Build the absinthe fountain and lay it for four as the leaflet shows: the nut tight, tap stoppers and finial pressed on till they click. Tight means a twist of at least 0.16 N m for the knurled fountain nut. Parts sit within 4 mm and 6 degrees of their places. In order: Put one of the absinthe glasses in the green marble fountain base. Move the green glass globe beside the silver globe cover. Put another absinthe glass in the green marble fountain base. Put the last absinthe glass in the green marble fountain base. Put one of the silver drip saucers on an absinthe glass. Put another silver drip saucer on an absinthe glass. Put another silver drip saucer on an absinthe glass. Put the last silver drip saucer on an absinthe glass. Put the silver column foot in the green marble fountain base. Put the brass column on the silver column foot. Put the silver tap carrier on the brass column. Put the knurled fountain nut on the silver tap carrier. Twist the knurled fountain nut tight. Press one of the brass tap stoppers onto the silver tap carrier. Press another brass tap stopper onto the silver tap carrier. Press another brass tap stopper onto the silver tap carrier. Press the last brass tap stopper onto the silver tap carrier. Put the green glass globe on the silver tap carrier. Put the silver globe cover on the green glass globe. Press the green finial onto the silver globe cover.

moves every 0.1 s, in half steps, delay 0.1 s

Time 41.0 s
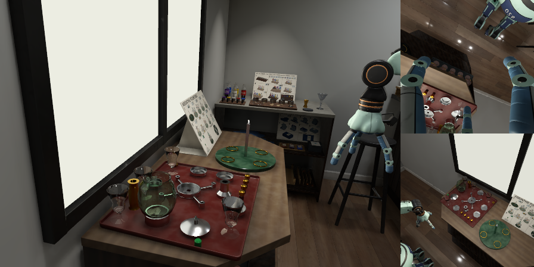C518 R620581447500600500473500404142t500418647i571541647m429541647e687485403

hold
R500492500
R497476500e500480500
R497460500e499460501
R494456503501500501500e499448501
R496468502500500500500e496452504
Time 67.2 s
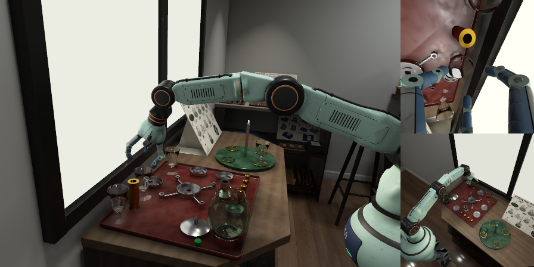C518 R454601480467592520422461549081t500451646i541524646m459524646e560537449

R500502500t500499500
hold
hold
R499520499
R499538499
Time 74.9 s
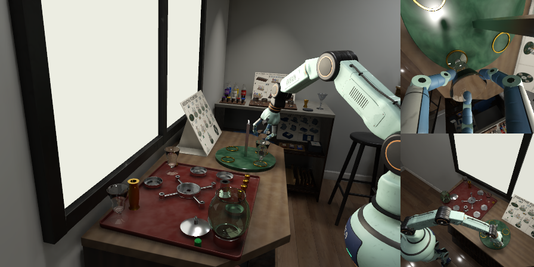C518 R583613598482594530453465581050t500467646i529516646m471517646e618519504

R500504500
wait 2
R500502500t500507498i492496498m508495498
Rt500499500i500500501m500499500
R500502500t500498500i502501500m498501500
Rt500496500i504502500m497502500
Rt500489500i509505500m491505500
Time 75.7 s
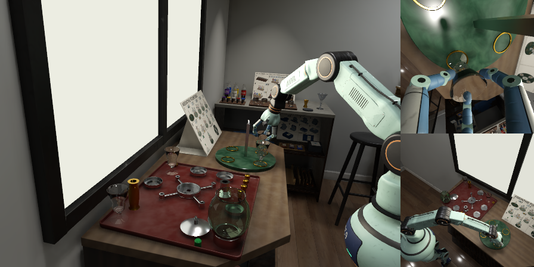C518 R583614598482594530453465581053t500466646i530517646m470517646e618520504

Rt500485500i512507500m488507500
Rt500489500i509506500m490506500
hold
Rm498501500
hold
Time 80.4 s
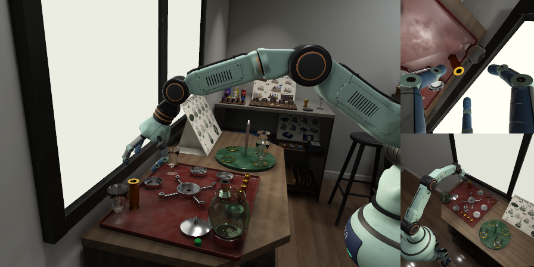C518 R454592452454589506412454513087t500448646i545526646m455526646e567518439

R447530472500494503500
R461532480500496503500
R478524491
R493512499
R500504500
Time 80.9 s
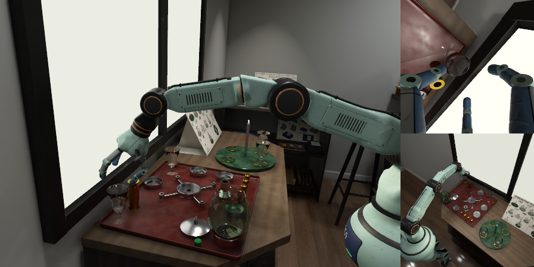C518 R441600445453588504412453508088t500448646i545526646m455526646e557537436

hold
R500500500
hold
R499502501
R500520500
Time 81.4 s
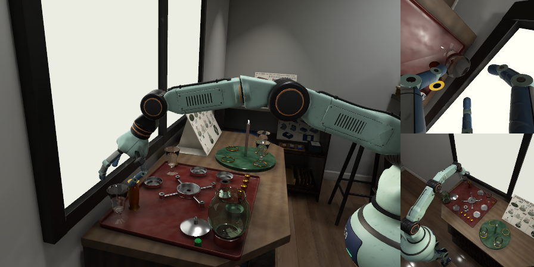C518 R441601445452588504413452508088t500448646i545526646m455526646e557537436

R501540499499500501500
R501554499
R501560499t500506500i494497500m505497500
R501556499t500502500i497499500m503499500
R500544500t500507500i491495500m509495500
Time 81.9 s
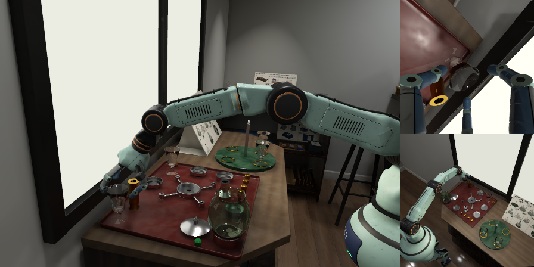C518 R441613445452588504413452508083t500451646i543524646m457525647e557540437

R500522500i496498500m504498500
Rt500505500i496498500m504498500
Rt500501500i499500500m501500500
Rt500504500i493496499m507496499
Rt500504500i496498500m504498500
Rt500504500i496498500m504497500
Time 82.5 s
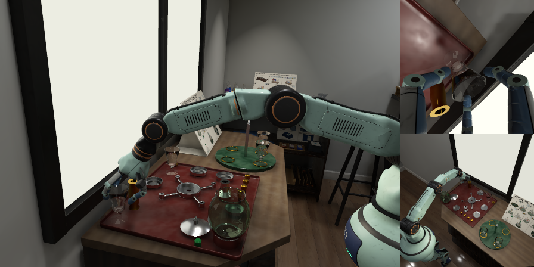C518 R441617445452588504413452508070t500457646i536521646m463522646e556542437

Rt500504501i497498501m504498501
Rt500504500
Rt500505500i496498500m504497500
Rt500505500i496497500m500499500
Rt500505500i500499500
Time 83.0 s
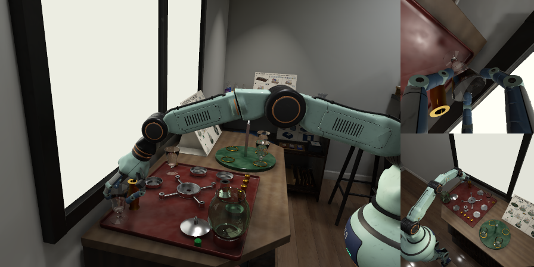C518 R441617445452588504413452508058t500463647i532518647m468519647e556542437

Rt500502500i497498500m504498499
Rt500506498i491495497m512494496
Rt500511496i484491494m519490493
Rt500513495i482491493m519489493
Rm517490494
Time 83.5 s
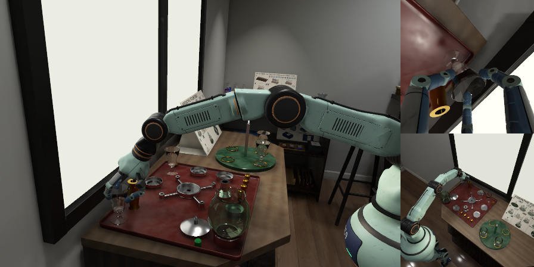C518 R441617445452588504413452508052t500466646i530516646m470517646e556542437

Rt500512496
R500500500i484492495
Rm517491495
hold
R501496501
R510472501
R523444502499502499500
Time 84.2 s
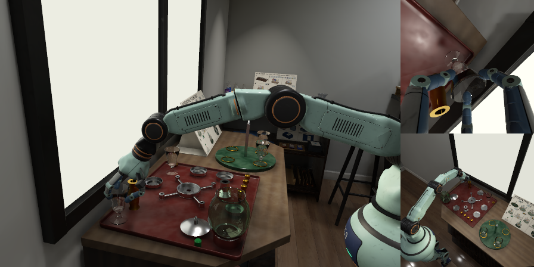C518 R441617445452588504413452508051t500467646i529516646m470517646e556542437

R548426504499506499500
R574428509499510499500
R591436517499512499500
R597448528498512496500
R595458542497512494500
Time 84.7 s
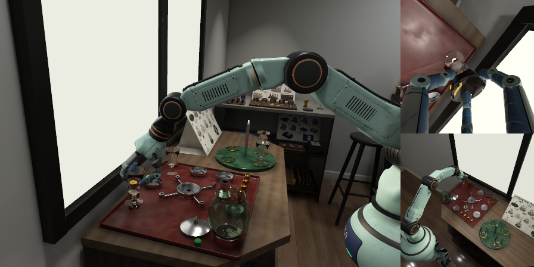C518 R456601447452588506413452514051t500467646i529516646m470517646e568516437

R592466556497514494500
R588472566497514494500
R583478572498514496500
R579482580498516496500
R576486582497516494500
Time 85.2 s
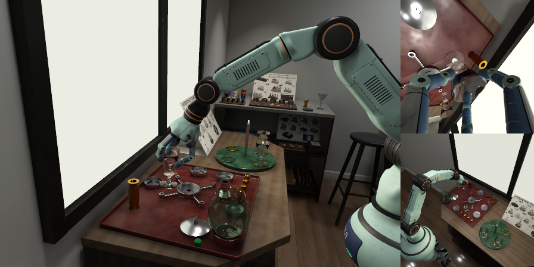C518 R481592463456589509415455526051t500467646i529516646m470517646e585497442

R572490584497516494500
R569492587500516494500
R567492590500516494500
R565496591498516496500
R562498594498516496500
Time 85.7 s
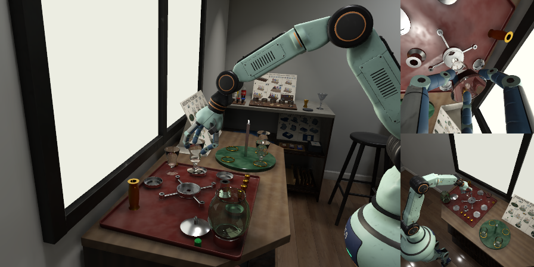C518 R500589486461591514418459539051t500467646i529516646m470517646e596491448

R558502596498516496500
R555504596500516494500
R553506599500516494500
R550506599498516496500
R546510600498514496500
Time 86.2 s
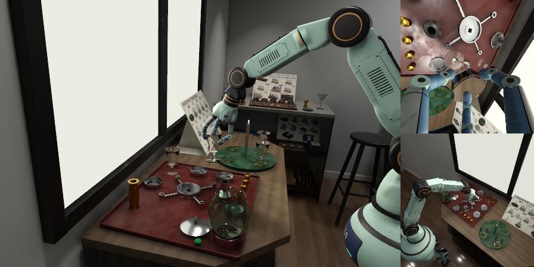C518 R516590512467593517423463552051t500467646i529516646m470517646e600491458

R544514602500514494500
R540516603500514494500i484493494m517492494
R536520602501514496500
R536526602501514496500
R533530599500514497500
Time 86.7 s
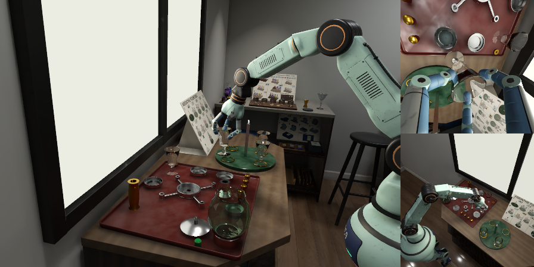C518 R528594540473594520429466562051t500467646i528516646m470517646e600498471

R530536597500512497500
R525544587500510497500
R521546571501508499500
R514546552501506499500
R510540534501504499500
